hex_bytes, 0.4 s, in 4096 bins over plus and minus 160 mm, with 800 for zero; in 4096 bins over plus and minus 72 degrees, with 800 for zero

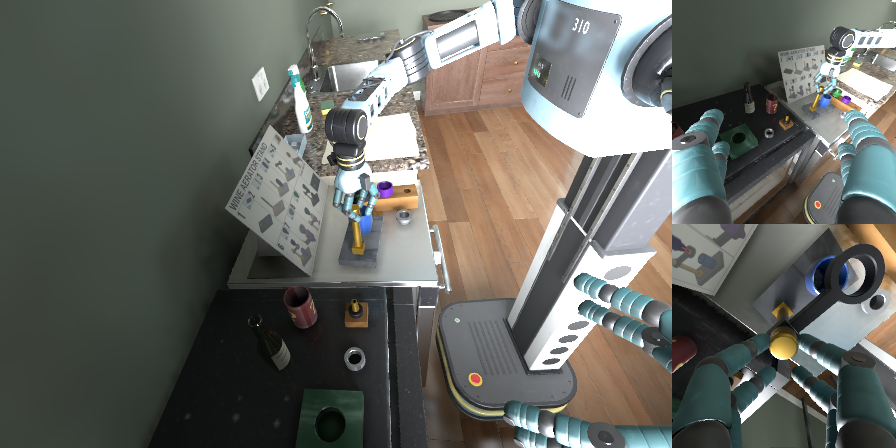R -20 494 578, 0 100 0, 81 0 59, 23, tips 19 -20 131, 19 20 131, -19 15 130, -19 -16 130. L 148 277 111, -63 36 68, 70 -11 71, 112, tips 19 66 131, 19 -66 131, -19 -66 131, -19 66 131. Base. Camera 677, -10 67 73, 99 15 0

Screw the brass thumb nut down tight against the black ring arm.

84774C80C7FA7FDD44F258008587D580077B7B98007877CC8008807CE800800800800800800000800800800800800800800800800800800800800800800
